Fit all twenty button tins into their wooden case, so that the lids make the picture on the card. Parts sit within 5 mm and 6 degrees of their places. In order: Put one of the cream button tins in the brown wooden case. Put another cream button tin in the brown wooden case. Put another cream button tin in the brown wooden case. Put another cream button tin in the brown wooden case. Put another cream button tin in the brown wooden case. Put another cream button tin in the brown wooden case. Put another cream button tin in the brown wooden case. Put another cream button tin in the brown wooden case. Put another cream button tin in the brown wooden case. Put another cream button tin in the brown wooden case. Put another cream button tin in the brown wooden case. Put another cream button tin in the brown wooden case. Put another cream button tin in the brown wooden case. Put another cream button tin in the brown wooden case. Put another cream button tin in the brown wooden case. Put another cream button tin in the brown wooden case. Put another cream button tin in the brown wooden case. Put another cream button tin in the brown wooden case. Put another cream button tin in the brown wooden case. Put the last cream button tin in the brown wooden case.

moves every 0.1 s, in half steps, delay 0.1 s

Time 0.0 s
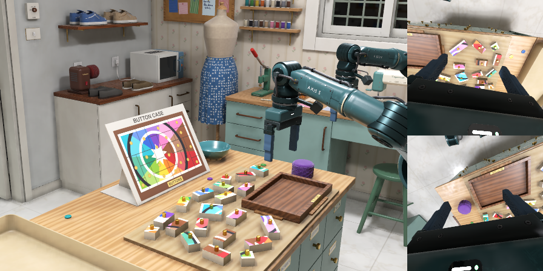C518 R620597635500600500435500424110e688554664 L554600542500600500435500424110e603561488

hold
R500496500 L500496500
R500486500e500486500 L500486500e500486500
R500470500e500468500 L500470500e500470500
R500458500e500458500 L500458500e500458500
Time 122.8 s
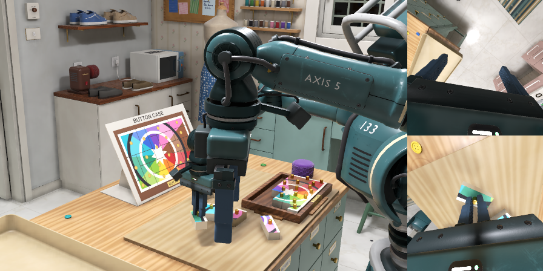C518 R503648550499600501425499566010e555570597 L511569390500600500487500401110e582531371

R582496565500584498500
R580502561500588498500
R576502557500590498500e578496553
R572502555500592500500e580496547
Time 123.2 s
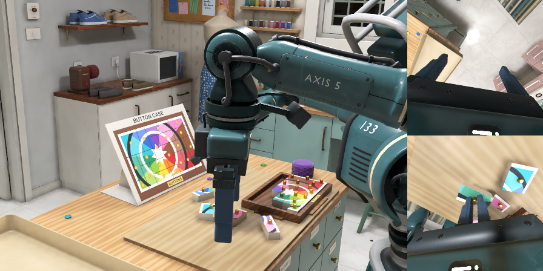C518 R520647564499600500478500597010e571569612 L511569390500600500487500401110e582531371

R570500555500592500500e583502541
R572502555500592498500e587508537
R572502555500592498500e591512531
R572502557500592500500e597512526
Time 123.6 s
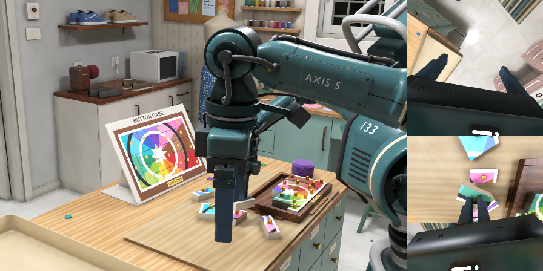C518 R535647576499600500544500590010e589569621 L511569390500600500486500401110e582531372

R574500557500590500500
R580500559500588498500
R582504561500582498500
R580510561500570498500
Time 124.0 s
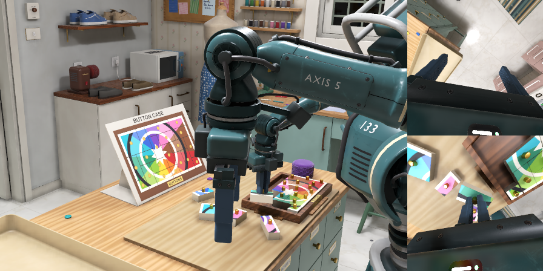C518 R552647589499600501590501543010e612572626 L511569390500600500487500401110e582531371

R572518557502556500500
R551526540502532500500
R527530523500512498500e532512491
R512520510500502498500e510506498
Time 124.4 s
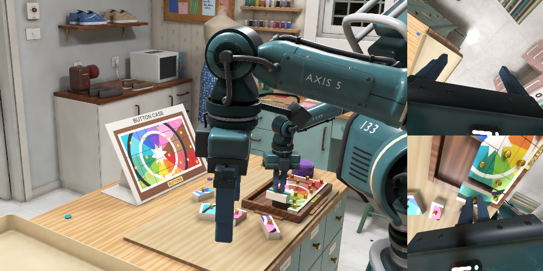C518 R565651599499600502600501510010e633575623 L511569390500600500487500401110e582531371

Re504504498
hold
hold
R500514498
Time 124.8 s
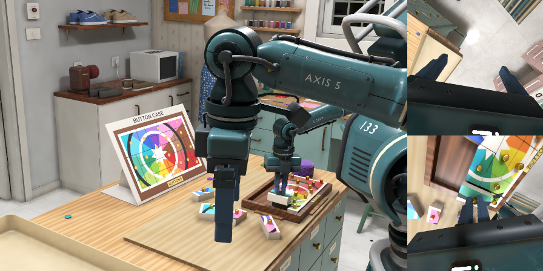C518 R566653600500600502600500510010e635577623 L511569390500600500487500401110e582531371

R500530498
R502536498
R504532496
R504522498
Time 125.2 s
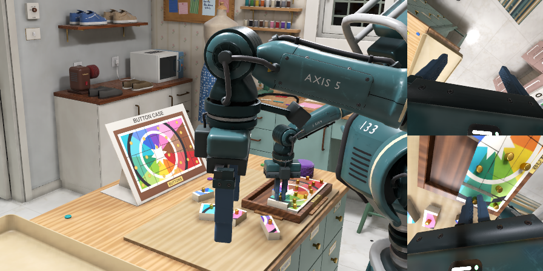C518 R566659600500600502600500510010e632576624 L511569390500600500487500401110e582531371

R500514500502502500511
hold
R500502498500500500500
hold
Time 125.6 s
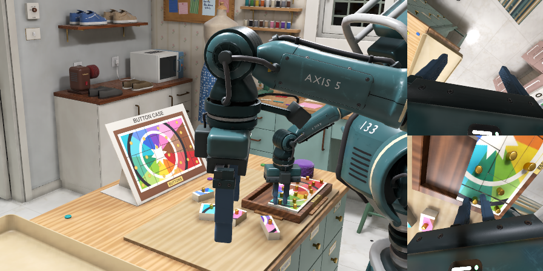C518 R566661599500600503600500509021e631576624 L511569390500600500487500401110e582531371

R500496500500500500509
R500482500
R492466496
R465462485500498500500
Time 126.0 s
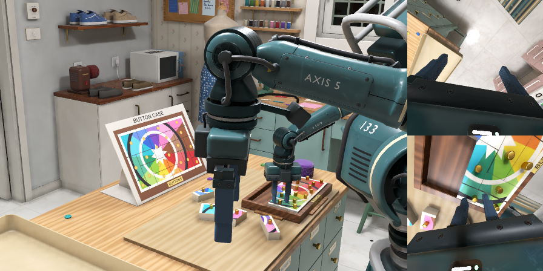C518 R566659599500600502600500509030e631576624 L511569390500600500487500401110e582531371

R433470471498496500500
R403484460498494500500
R388494454500492500500
R390502452500492500500
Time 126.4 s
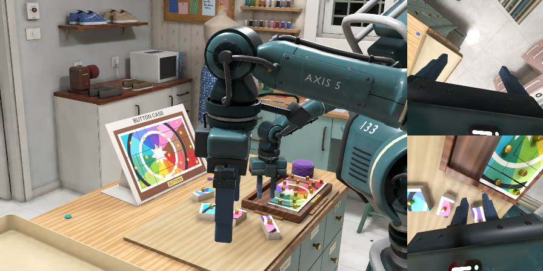C518 R550653592499600501599500513030e617574626 L511569390500600499487499401110e582531371

R398506456
R427514467498498502500e415492477
R457520480500498502500
R480514493
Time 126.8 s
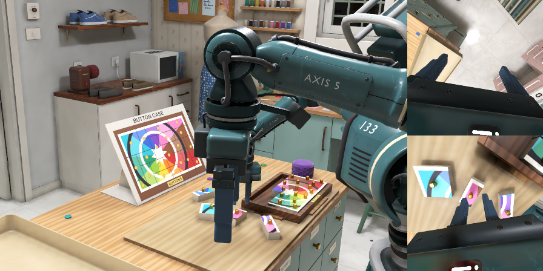C518 R532656583500600501599500516030e592572622 L511569390500600499486499401110e582531371

hold
hold
hold
R500512502
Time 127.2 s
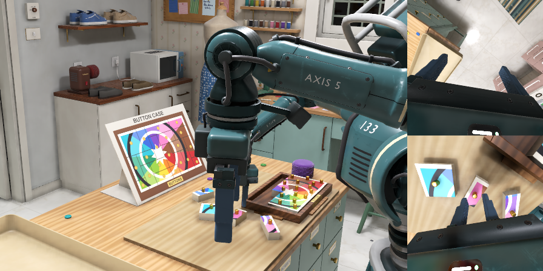C518 R530657583499600501599501516030e588572621 L511569390500600500486500401110e582531371

R500526502
R500530502
R500526502500500500470
R500516500
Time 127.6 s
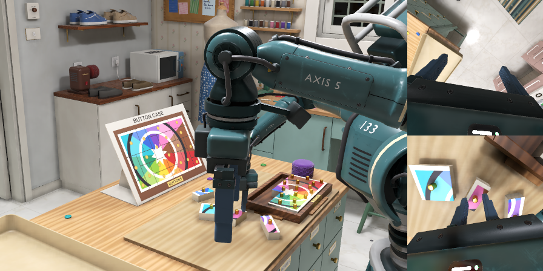C518 R530662583499600501599501516030e587573620 L511569390500600500487500401110e582531371

hold
hold
hold
hold
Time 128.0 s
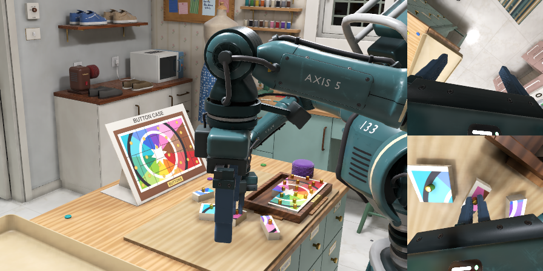C518 R530663583499600501599501516010e587574620 L511569390500600500487500401110e582531371

R500496500
R500476500
R502452502
R511434516
R523426535
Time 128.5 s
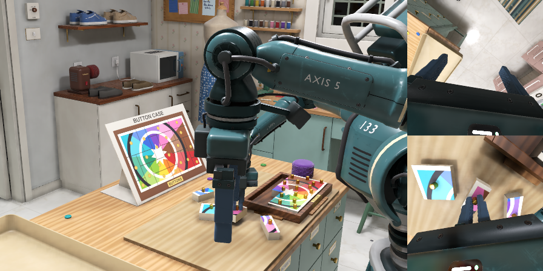C518 R530658583499600501599501516010e589573621 L511569390500600500487500401110e582531371

R544446566
R561472592498498498500
R568492607
R570498611
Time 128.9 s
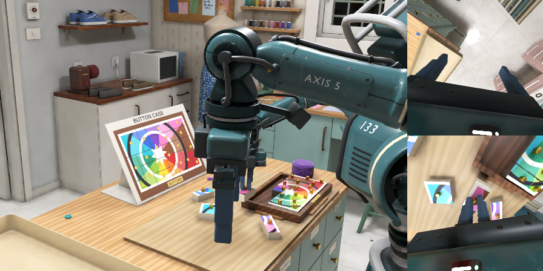C518 R539647597499600501599501517010e606572625 L511569390500600500487500401110e582531371

R570502611
R570502611502498500500
R570502611e577518485
R570502613e565522484
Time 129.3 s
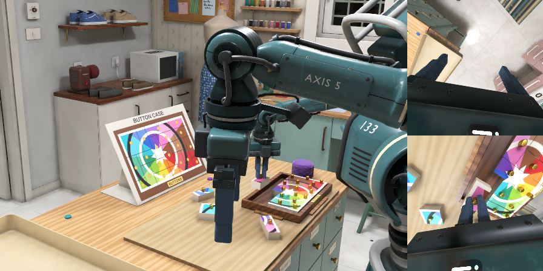C518 R552647618500600501599500517010e627575625 L511569390500600500487500401110e582531371

R568500611500498500500e551518486
R570502611e539510487
R566508605e526504491
R558516594e510502496
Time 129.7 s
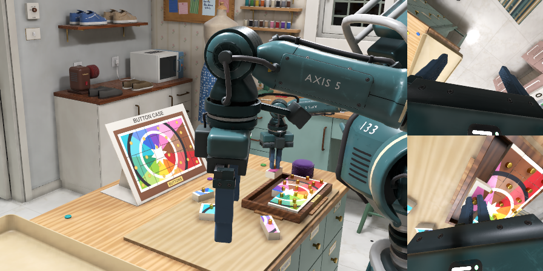C518 R569647646500600501598500518010e639578622 L511569390500600500486500401110e582531371

R539526568e500500500
R521530539e494500502
R507520514
R500506504502500500500
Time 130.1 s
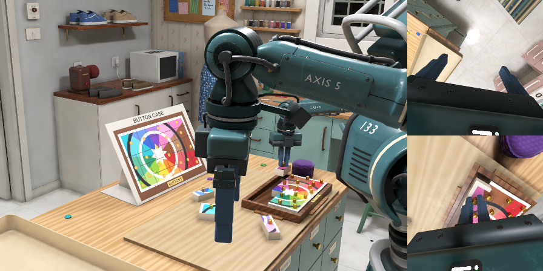C518 R578652660501600501598499518010e640579621 L511569390500600500487500401110e582531371

R500500500
hold
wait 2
R498500498
hold
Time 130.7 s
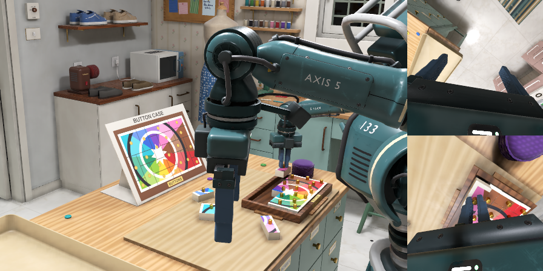C518 R579652661501600502598499518010e640578621 L511569390500600500487500401110e582531371

hold
hold
R500514498
R500528498
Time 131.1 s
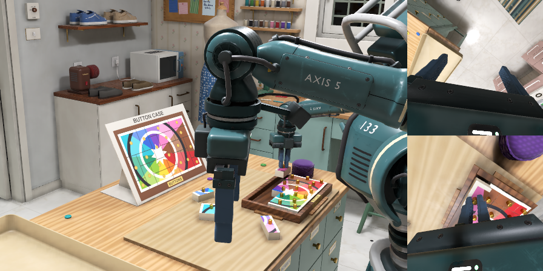C518 R578653661501600501598499519010e640578621 L511569390500600500487500401110e582531371

R500534502
R502534504
R502524504
R500514502500500500511
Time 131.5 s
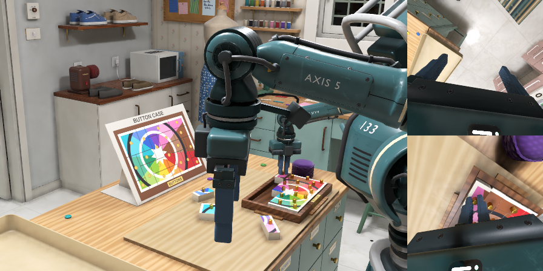C518 R579660661501600501598499519010e637578622 L511569390500600500487500401110e582531371

hold
hold
hold
R502496500500500500509
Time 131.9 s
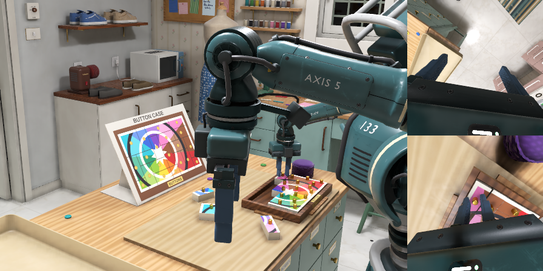C518 R579661661501600501598499519021e636578622 L511569390500600500487500401110e582531371

R500482498
R498466490
R490464460
R481472425e528510489
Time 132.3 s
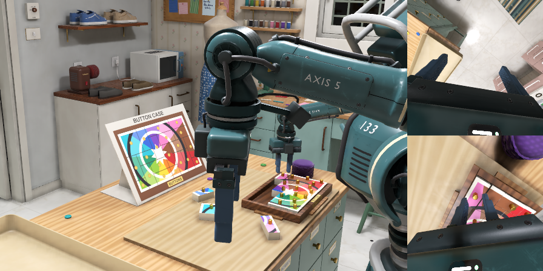C518 R578656659501600501598499519030e638578622 L511569390500600500487500401110e582531371

R474484397e522512491
R468494381498502500500
R469500375
R469500375
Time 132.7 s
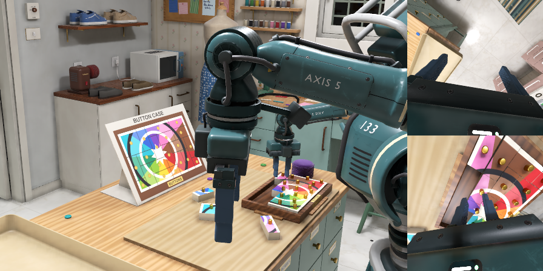C518 R572653637500600502598499518030e643579620 L511569390500600500487499401110e582531371

R467500375e476498509
R467500373
R467500375500502500500
R469500375
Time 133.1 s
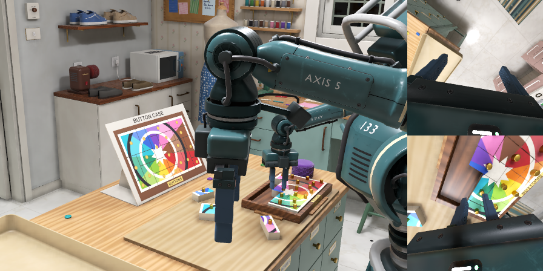C518 R565653610500600502598500518030e638578622 L511569390500600500487499401110e582531371

R467500375
R469500377
R468502385
R472508395500502500500e378484493 Le500500500
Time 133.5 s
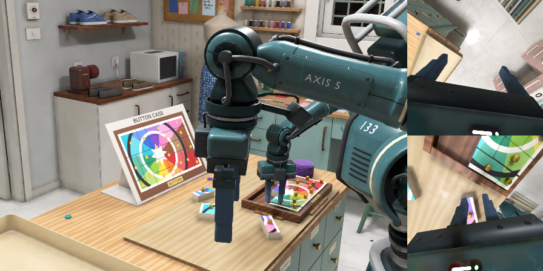C518 R558653582499600501599501517030e618574626 L511569390500600499487499401110e582531371

R479516423e400488490
R488520456e438496490
R497516482
hold
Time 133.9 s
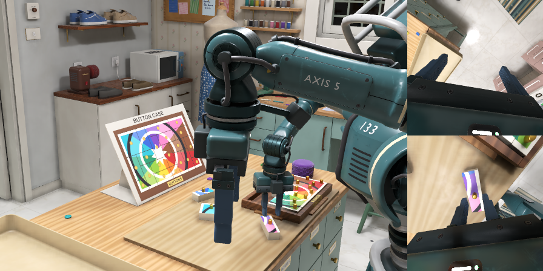C518 R555657568499600501599501517030e597572623 L511569390500600500487500401110e582531371

R500500500
hold
R500502500
R500512502
R500524502e500516498
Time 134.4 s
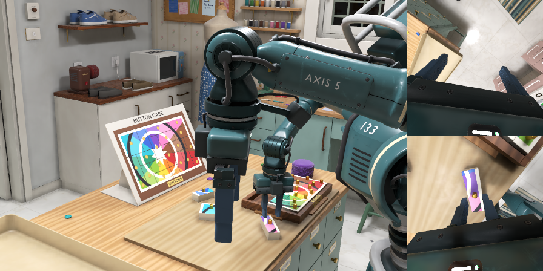C518 R555657567499600501599501516030e596573623 L511569390500600500487500401110e582531372

R500530500e496518500
R500526500500500500470
R500514500
hold
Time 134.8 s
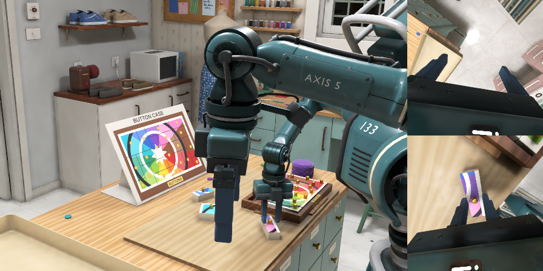C518 R555663568499600500599501516030e595576623 L511569390500600500487500401110e582531372

hold
R500500500
hold
R500496500
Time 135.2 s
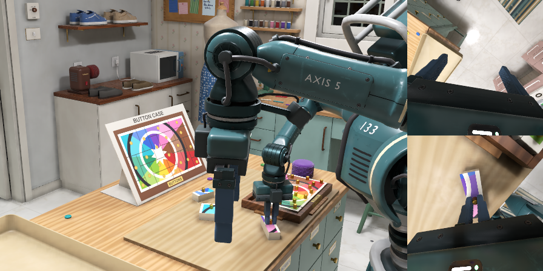C518 R555663568499600501599501516010e595576623 L511569390500600500487500401110e582531372

R500478500
R500456502
R501436514498492500500
R505430534498480500500
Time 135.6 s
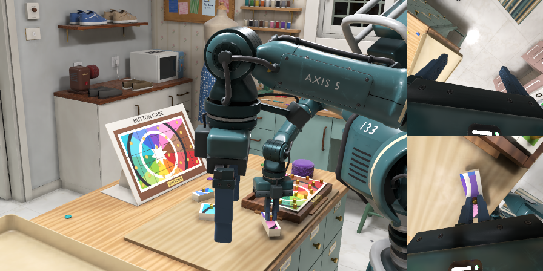C518 R555659568499600501599501516010e597575623 L511569390500600500487500401110e582531372

R512446562498454500500
R515470585498430500500
R515488591498416500500
R515496587500410502500
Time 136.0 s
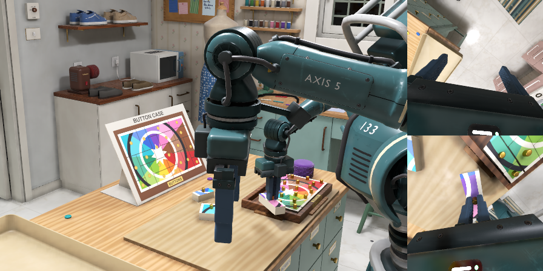C518 R557647581499600499589501546010e615573626 L511569390500600500487500401110e582531371

R515500583500404502500
R513502581500402502500
R513502581500400500500
R513500581502400500500e534506491
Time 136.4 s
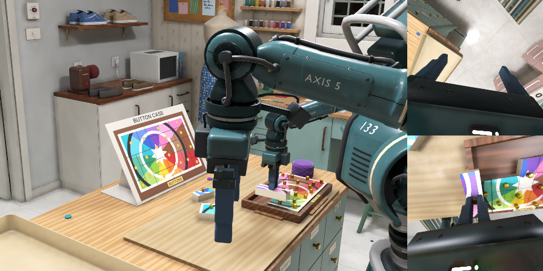C518 R560647599500600499539501592010e629575624 L511569390500600500487500401110e582531371

R513500581502400502500e530510491
R513500583500400502500e526508493
R515500587500402502500e518502495
R515500591502406502500e516502495
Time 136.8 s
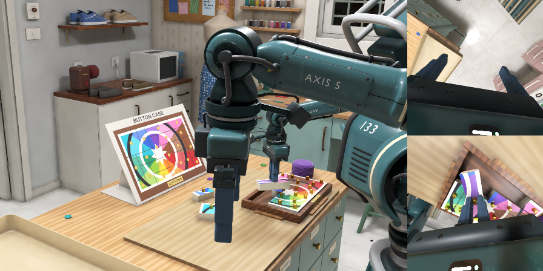C518 R563647617501600500467500594010e636577623 L511569390500600500487500401110e582531371

R515508593502414502500e510504496
R513516591502428502500
R511526568502454500500
R506528540
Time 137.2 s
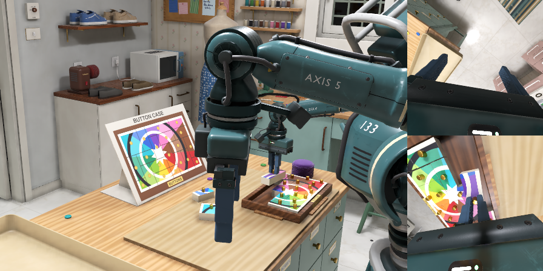C518 R566648637501600501418500557010e638577622 L511569390500600500486500401110e582530371

R501520518502496500500
hold
R500500500
hold
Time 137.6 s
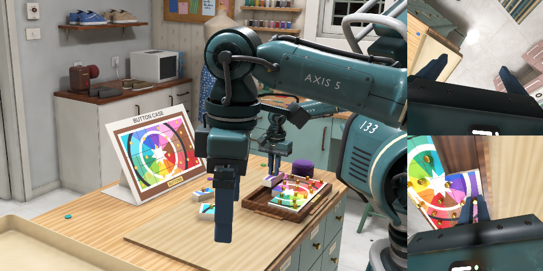C518 R567653642501600502413500550010e636577623 L511569390500600500487500401110e582530371

hold
hold
R500514500
R500528500
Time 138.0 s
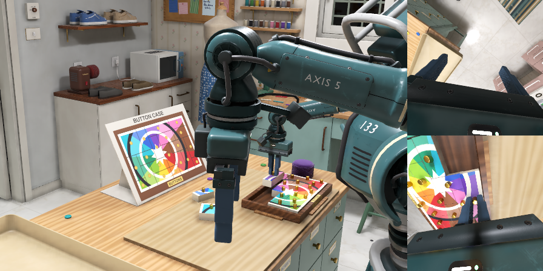C518 R567653642501600502413500550010e636577623 L511569390500600500487500401110e582530371

R502534502
R504532504
R502524502
R500514500502500502511
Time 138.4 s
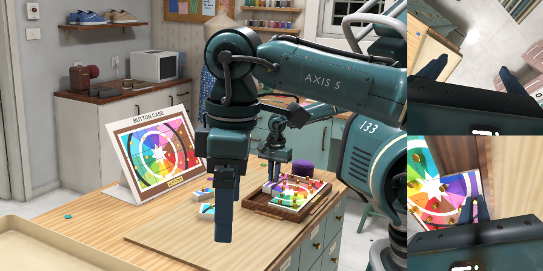C518 R567660642501600501413500550010e634576623 L511569390500600500487500401110e582530371

R500506500
R502502500500500500500
R500500500
R500496500500500500509
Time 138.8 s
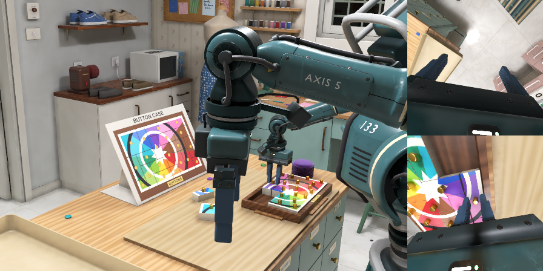C518 R567661642500600502413499550021e634576623 L511569390500600500487500401110e582530371

R498482500
R492468498
R464466491
R433476481
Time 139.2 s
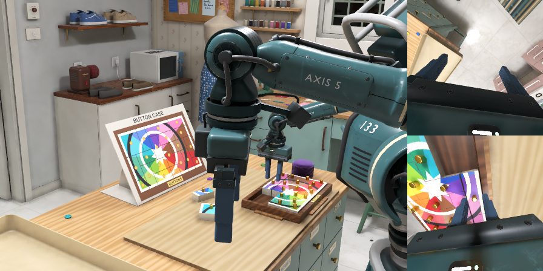C518 R566657642500600502414499550030e635576623 L511569390500600500486500401110e582530371

R403486472
R385494470500500498500
R377498467
R377498465
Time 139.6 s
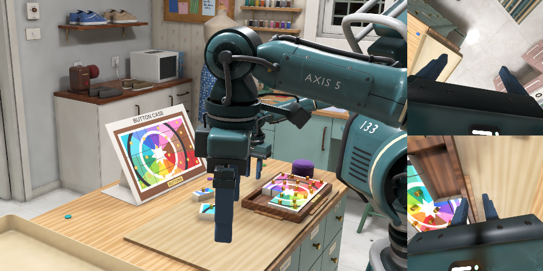C518 R544654636501600502413500550030e617574626 L511569390500600500487499401110e582530371

R379498465500502500500e377488481 Le500502500
R379498467
R383498470
R397506470
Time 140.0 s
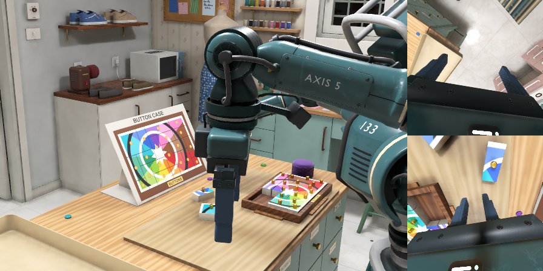C518 R518654628501600501414501551030e590572622 L511569390500600500487499401110e582531371

R425514479
R456520490500500502500
R482516497
hold
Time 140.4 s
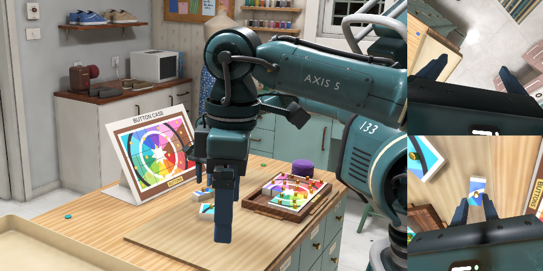C518 R504658624501600500414501551030e574575614 L511569390500600500487500401110e582531371

hold
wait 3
R500498502
hold
R500500502
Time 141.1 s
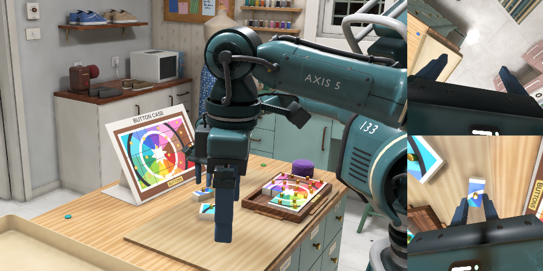C518 R504658624501600501414500551030e573576613 L511569390500600500487500401110e582531371

hold
hold
R500512500
R500526502
R500530502
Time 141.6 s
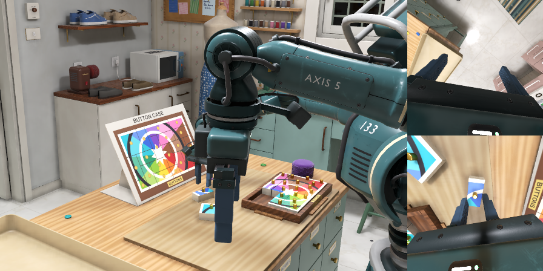C518 R504659624501600501414500551030e573576613 L511569390500600500487500401110e582531371

R500526500500500500470
R500516500
hold
hold
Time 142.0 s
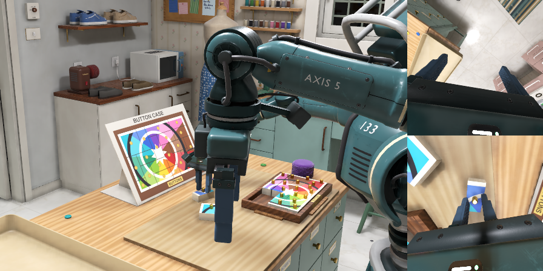C518 R504664624501600500414500551022e572579612 L511569390500600500487500401110e582531371

hold
hold
R500496500
R500476500
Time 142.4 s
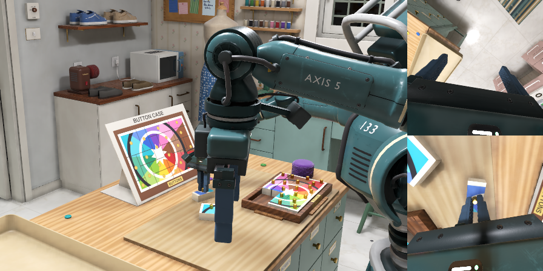C518 R504664624501600500414500551010e572579612 L511569390500600500487500401110e582531371

R504452500500502500500
R522430499500508500500
R544424498500516500500
R576444499498540500500e586462541 Le500500500
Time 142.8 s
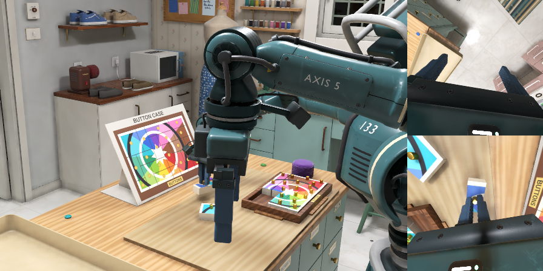C518 R505655624500600501415500553010e576574615 L511569390500600500487500401110e582531371

R604472500498564500500
R616492498498580498500
R616500498498586498500
R614504498500590500500
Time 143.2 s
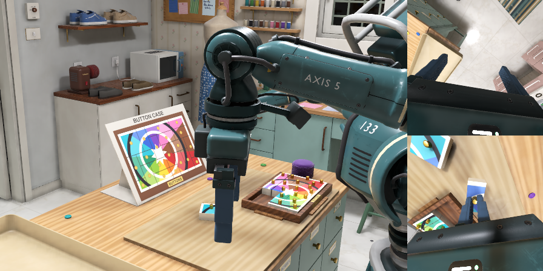C518 R525646625500600501444499583010e598569624 L511569390500600500487500401110e582531371

R614506496500588500500
R614510498500576498500
R606516498498562498500
R576528499498538498500
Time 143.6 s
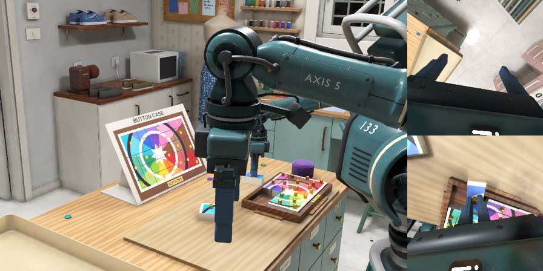C518 R550647625499600502503498600010e623574625 L511569390500600500487500401110e582531371

R542532500
R516522501
R506508500500500500500e506510496
Re506510498
